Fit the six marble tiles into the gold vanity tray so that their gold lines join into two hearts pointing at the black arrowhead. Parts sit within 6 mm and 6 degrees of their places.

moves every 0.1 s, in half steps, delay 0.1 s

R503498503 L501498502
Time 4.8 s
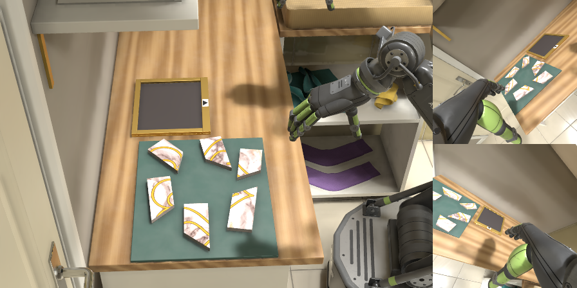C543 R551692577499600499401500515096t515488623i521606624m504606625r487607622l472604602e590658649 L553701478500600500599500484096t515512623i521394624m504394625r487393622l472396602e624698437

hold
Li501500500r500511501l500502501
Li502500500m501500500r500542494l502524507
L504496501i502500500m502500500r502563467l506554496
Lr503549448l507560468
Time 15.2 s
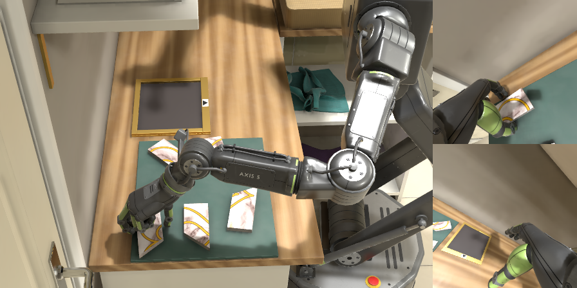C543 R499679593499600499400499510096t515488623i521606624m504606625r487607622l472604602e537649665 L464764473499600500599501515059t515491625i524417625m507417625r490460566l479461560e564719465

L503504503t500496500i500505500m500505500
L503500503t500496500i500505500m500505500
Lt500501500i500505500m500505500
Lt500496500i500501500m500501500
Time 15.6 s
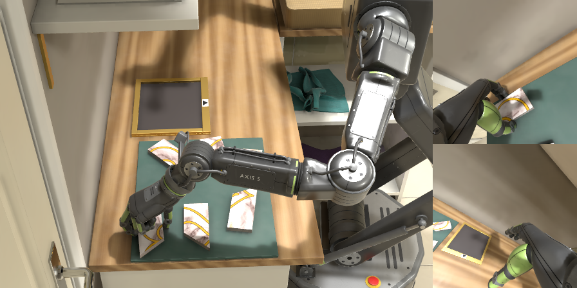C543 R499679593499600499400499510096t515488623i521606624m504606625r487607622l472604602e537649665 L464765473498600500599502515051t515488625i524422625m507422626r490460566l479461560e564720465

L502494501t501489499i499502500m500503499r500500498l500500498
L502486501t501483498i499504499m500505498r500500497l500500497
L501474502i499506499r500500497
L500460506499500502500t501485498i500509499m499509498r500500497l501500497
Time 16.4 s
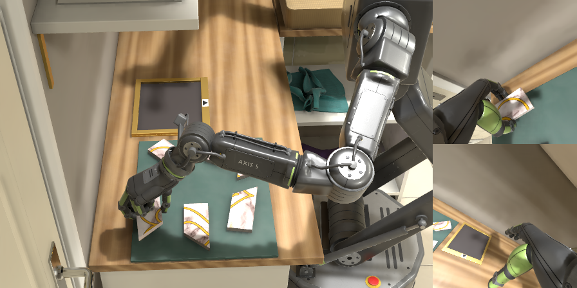C543 R499679592499600499400499510096t515488623i521606624m504606625r487607622l472604602e537649665 L463755479498600500599502515049t515486624i524423625m506423625r490460560l479460555e563718464

L494492621499504502500r500499497l500500498
L493496631499504504500
L493496631
L492498633501504504500r499499499l500499499
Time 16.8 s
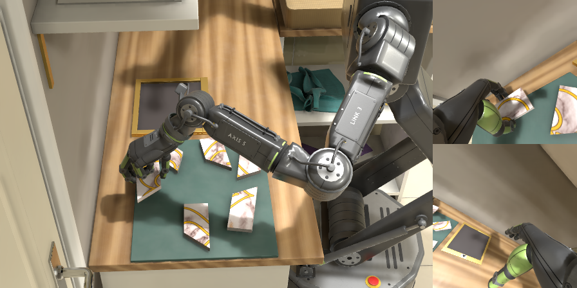C543 R498679593499600499400500510096t515488623i521606624m504606625r487607622l472604602e537649665 L461754505495600499599505512049t515486624i524423625m506423625r490459557l479460552e555725471

L493498631e445530561
L493498631499504502500e442526569
L493496631499504504500i499508499r500498499l500499499e442524577
L492498633499504504500e446522584
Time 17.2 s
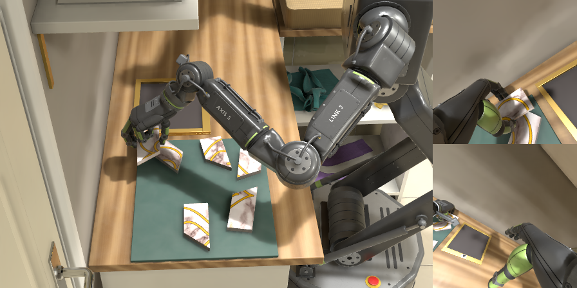C543 R498679593499600499400499510096t515488623i521606624m504606625r487607622l472604602e537649665 L459754533493600499599507509049t515486624i524423625m506423625r490459557l478459552e543732485

L492502633501504504500e451518590
L493506631501504504500e457514592
L495510630e462510595
L493510629499504504500e465506598
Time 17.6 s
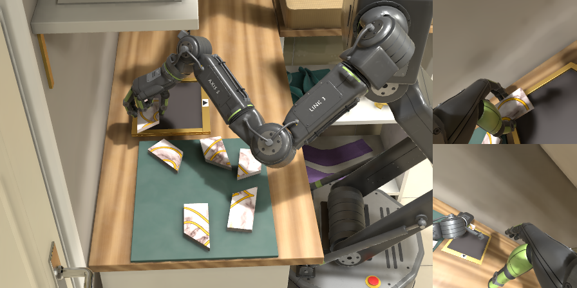C543 R498679593499600499400499510096t515488623i521606624m504606625r487607622l472604602e537649664 L457756562491600499599509507049t515486624i524423625m506423625r490457556l478458551e532736504

L494510621499504504500e473502594
L496510601e483500580
L498508577501502504500e490498562
L499508546
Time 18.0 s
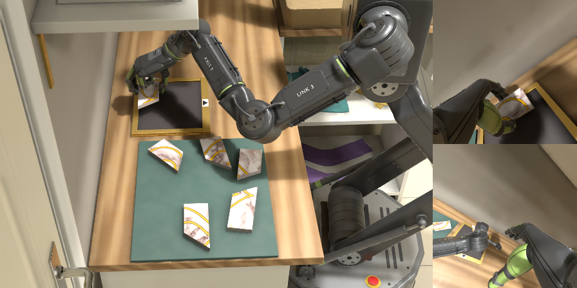C543 R499679593499600499400499510096t515488623i521606624m504606625r487607622l472604602e538649664 L456758586489599499599511505049t515486624i524423625m506423625r490457556l478458551e526736524

L500504521
L500500506
hold
L502498499
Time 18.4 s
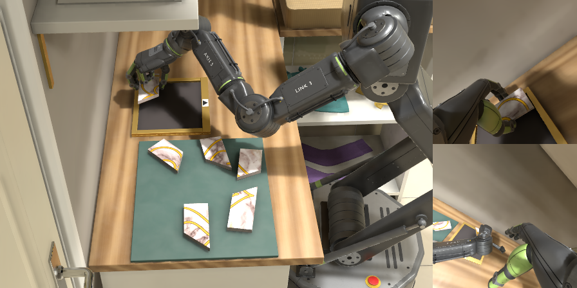C543 R499679593499600499400499510096t515488623i521606624m504606625r487607622l472604602e537649664 L455760591488599499599512504049t515486624i524423625m506423625r490457556l478458551e525736530

hold
hold
hold
L502498499
hold
L502498499
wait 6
L502500499501502498500
L505502497502502499500
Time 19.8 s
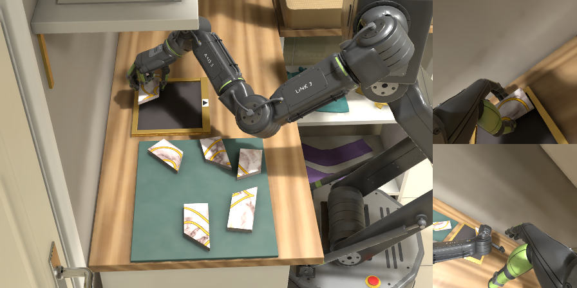C543 R499679593499600499400499510096t515488623i521606624m504606625r487607622l472604602e537649664 L455760590488599500599512504049t515486624i524423625m506423625r490457556l478458551e525736529

L505506497
L504510499502502501500
L502514501
L502516501
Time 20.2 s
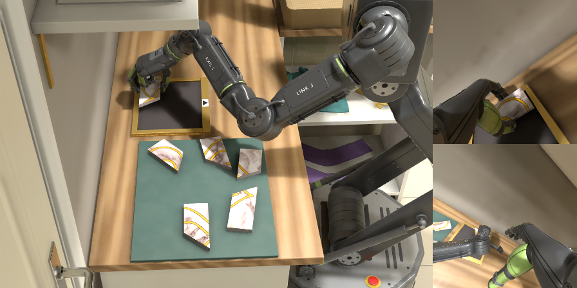C543 R499679593499600499400499510096t515488623i521606624m504606625r487607622l472604602e537649664 L456762590488599501599512503049t515486624i524423625m506423625r490457556l478458551e526738528

L502510501
L501504502
L501500502
hold
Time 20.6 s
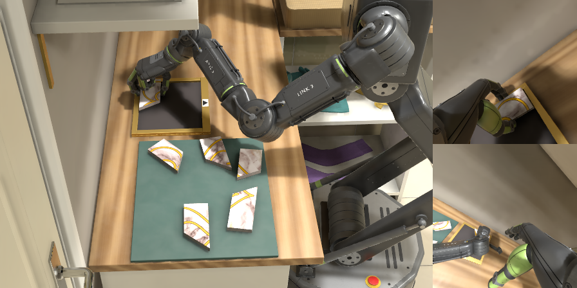C543 R499679593499600499400499510096t515488623i521606624m504606625r487607622l472604602e537649664 L456764590488599501599512503049t515486624i524423625m506423625r490457556l478458551e527739528

L502500501
Lt500485498m501507499
hold
hold
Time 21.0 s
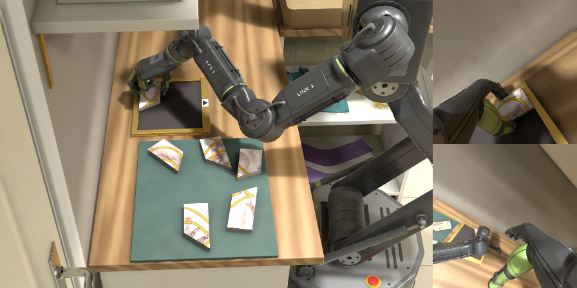C543 R499679593499600499400499510096t515488623i521606624m504606625r487607622l472604602e537649664 L456765590488599501599512503049t514486624i524423625m507422625r490457556l478458551e527739528

L502498501t500492499i500504499m499504499
Lt501500500i499500500m499500500
L500498500t501502500i500498500m499498500
Lt500504500i500496500m500496500
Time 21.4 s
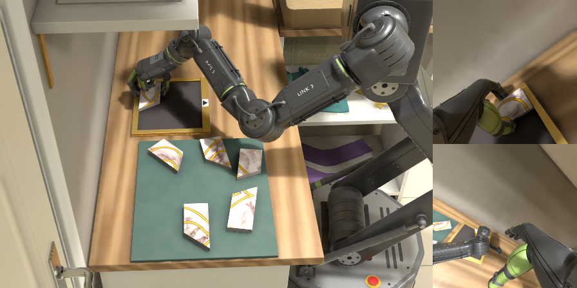C543 R499679593499600499400499510096t515488623i521606624m504606625r487607622l472604602e537649664 L456765591488599501599512503051t514487624i523422625m506421626r490457556l478458551e527739528

Lt500507500i500492500m500492500r500501502l500501501
L500496500m500494500r500503503l501503503
L498496499t501506500i500496500r500501505l501502505
L496498501t501501500r500501504
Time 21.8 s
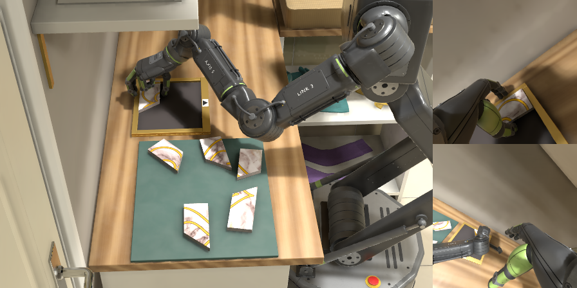C543 R499679593499600499400499510096t515488623i521606624m504606625r487607622l472604602e537649664 L455765591488599501599512503065t514494624i523414625m506414626r490459558l478461553e527739528

L496498501t501498500l500500502
Lr500500502l500500502
Lt500498500r500500502
L502494499r500500502l501500502
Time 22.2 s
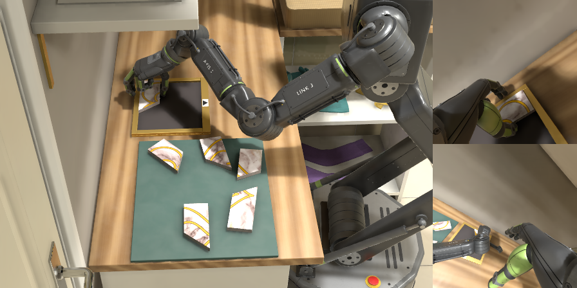C543 R499679593499600499400499510096t515488623i521606624m504606625r487607622l472604602e537649664 L454765591488599501599511503064t515493624i524414625m506414626r490459562l478461557e527738529

L502484499r500500502
L502472499r500500502l500500502
L502462499500502500500r500500502l500500502
L504456493500510500500
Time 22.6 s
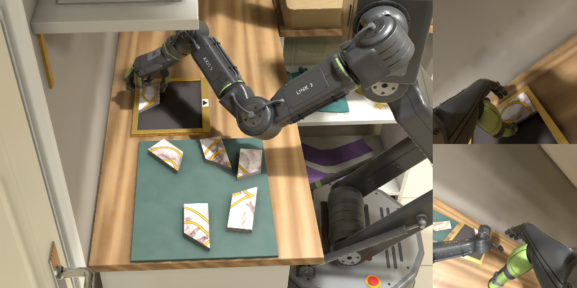C543 R499679593499600499400499510096t515488623i521606624m504606625r487607622l472604602e537649664 L454761590488599501599512503064t515493624i524414625m506414626r490459565l478461559e526737529

L510458474501530498500
L514468452499550498500e503484418
L518484430499574496500
L522494419499590496500
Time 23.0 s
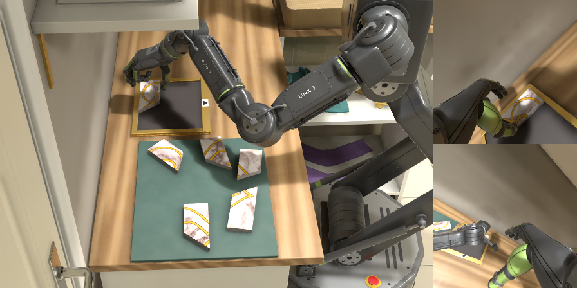C543 R499679593499600499400499510096t515488623i521606624m504606625r487607622l472604602e537649664 L457754584490599503596510474064t515493624i524414625m506414626r490459566l479461560e526734519

L524498417499594496500
L524498419499594496500
L521498421499592498500
L521500421496592499500
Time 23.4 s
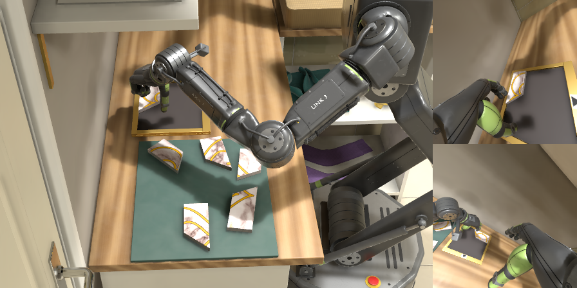C543 R499679592499600499400499510096t515488623i521606624m504606625r487607622l472604602e537649664 L461754565497600506557507418064t515493624i524414625m506414626r490459566l479461560e531729498

L524504419496594499500
L526508418497598497500
L527510416496600499500
L528512419496600499500
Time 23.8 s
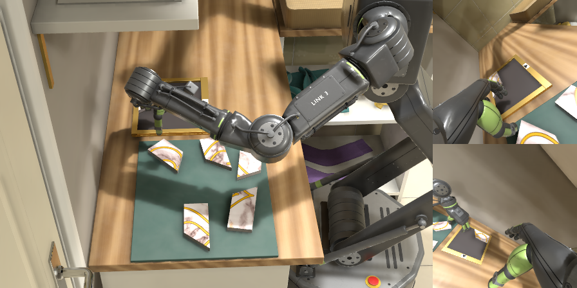C543 R498679592499600499400499510096t515488623i521606624m504606625r487607622l472604602e537649664 L466755548500600504490504401064t515493624i524414625m506414626r490459566l479461560e529723495

L525512430496588499500
L521510444496570499500e474466524
L516508461496546501500e483472510
L511504478498526499500e490480505
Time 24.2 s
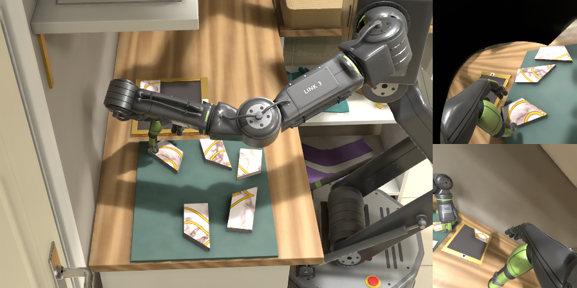C543 R498679593499600499400499510096t515488623i521606624m504606625r487607622l472604602e538649664 L470758533501600502436502423064t515493624i524414625m506414626r490459566l479461560e523716500

L505502491498512499500
hold
hold
hold
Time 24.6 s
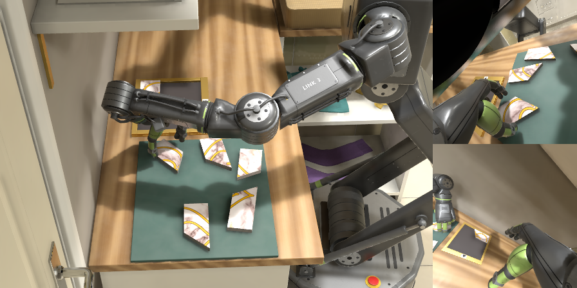C543 R499679593499600499400499510096t515488623i521606624m504606625r487607622l472604602e538649664 L471759531501600501430502429064t515493624i524414625m506414626r490459566l479461560e522713501

hold
hold
L503498503
hold
L503496503
L503496503
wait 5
L502504501
L502510501
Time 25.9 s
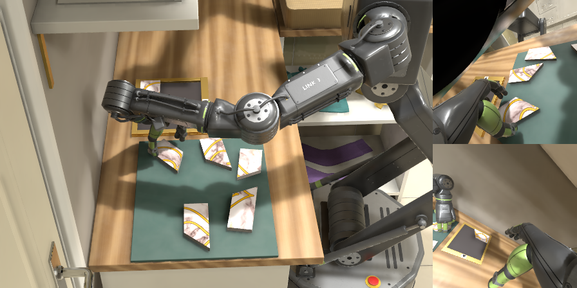C543 R499679593499600499400499510096t515488623i521606624m504606625r487607622l472604602e538649664 L471759531501600501430502429064t515493624i524414625m506414626r490459566l479461560e522713501

L502516501
L504518501
L504516501
L502510501499502502500t500495500i500505500m500505500
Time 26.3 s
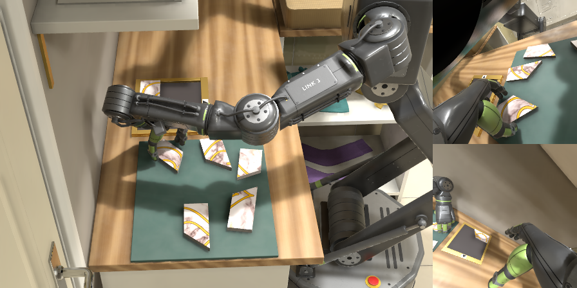C543 R498679593499600499400499510096t515488623i521606624m504606625r487607622l472604602e538649664 L471763531502600501430502429064t515493624i524414625m506414626r490459566l479461560e522715501

L502506501
L501504502500500500500t500495500i500505500m500505500
Lt500496500i500505500m500506500
Lt500496500i500505500m500506500
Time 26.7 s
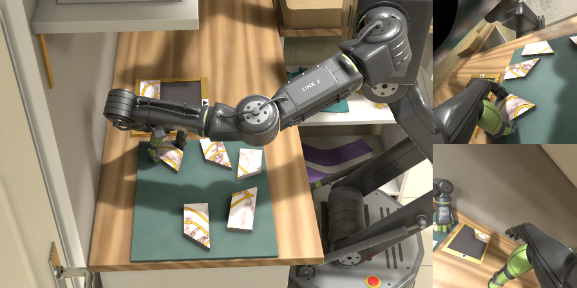C543 R499679593499600499400499510096t515488623i521606624m504606625r487607622l472604602e538649664 L471765531501600501430502429054t515488624i524418625m506419626r490459566l479461560e522715502

L504496501t500501500i500505500m500501500
Lt500497500i500501500m500502499
Lt500490499i500502499m500504498r500500498l500500498
Lt501484498i500504499m500507498r500500497l501500497
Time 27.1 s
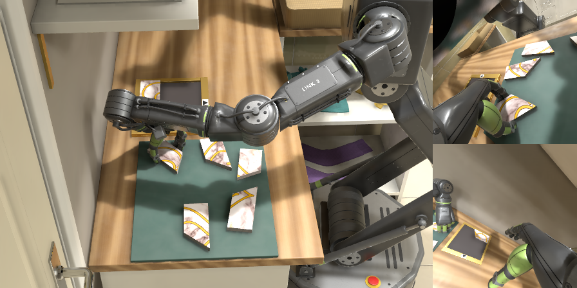C543 R498679593499600499400499510096t515488623i521606624m504606625r487607622l472604602e538649664 L471765531501600501430502429051t515489624i524422626m506422626r490459566l479461560e522715502

L502488501t501484498i499506499r500500497
L502474501i499508499m500509498r500500497l501499497
L501462502500496500500r500500497
L502456509500490500500r500500497l501500498
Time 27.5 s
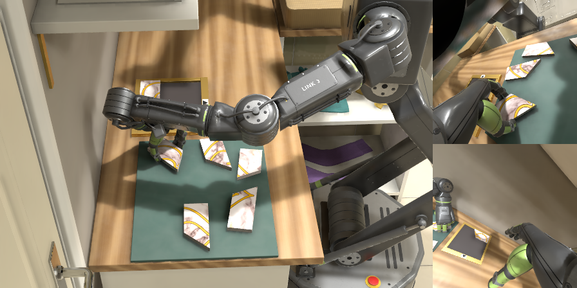C543 R498679593499600499400500510096t515488623i521606624m504606625r487607622l472604602e538649664 L471763531501600501430502429049t515486624i523422625m506422625r490459562l479461556e522715501

L497460518500472500500r500500497l500500498
L492470527501448498500
L487484538502426499500t500485498r500499497l500500498e528516462
L483494545504408499500e539524451
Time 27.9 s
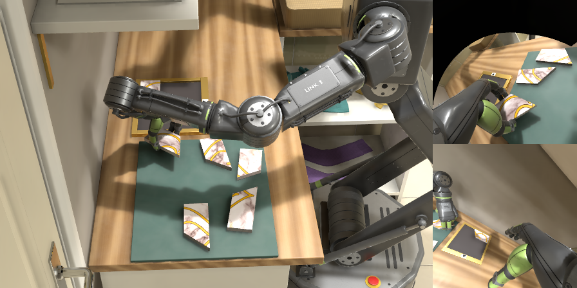C543 R499679593499600499400499510096t515488623i521606624m504606625r487607622l472604602e538649664 L470755534502600502447502415049t516486624i523422625m506422625r490459559l479460554e523714498

L482498549504400499500m500508499l500499498e546528451
L481498551504400501500
L484498549505406504500r499499499
L484502547505408504500
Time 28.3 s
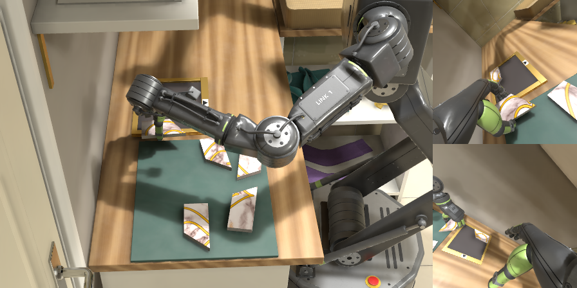C543 R499679592499600499400499510096t515488623i521606624m504606625r487607622l472604602e537649664 L465755544500600505515504401049t515486624i524422625m506422626r490458557l478460551e532719488

L486506548503412503500r500499499l500499499e520530497
L486508548503414503500e509554528
L484510549503410505500e499558546
L482514549503406505500
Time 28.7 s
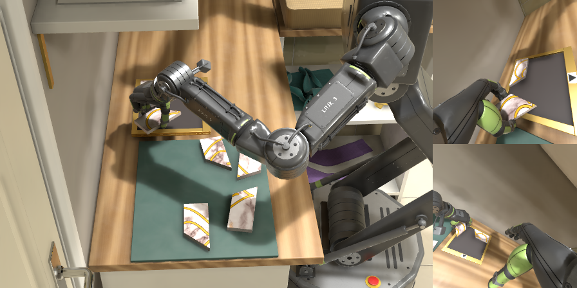C543 R499679593499600499400499510096t515488623i521606624m504606625r487607622l472604602e537649665 L462756554496600506573507432049t515486624i524422625m506422626r490457556l478459551e537726487

L484512547501412504500
L489512538501428504500
L492508529499446504500
L497506516497470503500
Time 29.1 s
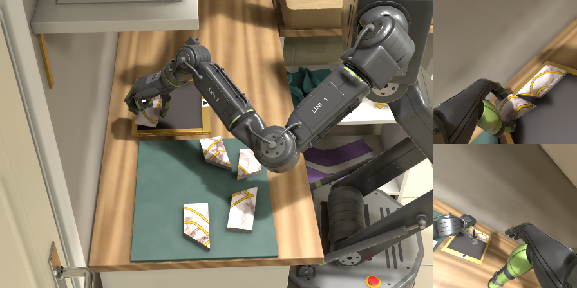C543 R498679593499600499400500510096t515488623i521606624m504606625r487607622l472604602e537649664 L458759564490599504599510488049t515486624i524422625m506422626r490457556l478458550e533735501

L500502508498486501500
hold
hold
hold
